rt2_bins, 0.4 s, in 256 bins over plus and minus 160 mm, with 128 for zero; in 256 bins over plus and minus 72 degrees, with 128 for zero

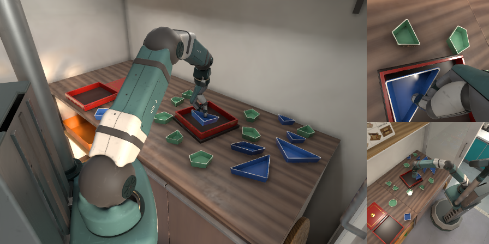R 486 430 98, 49 -35 -80, -57 56 -60, 0, tips 36 50 120, 21 49 122, 5 41 64. Base. Camera 97 -377 640, 27 79 -56, 95 -32 1

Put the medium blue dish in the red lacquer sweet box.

0 126 127 107 127 129 126 255 128 128 128 128 128 128 128 128 128 128 128 128
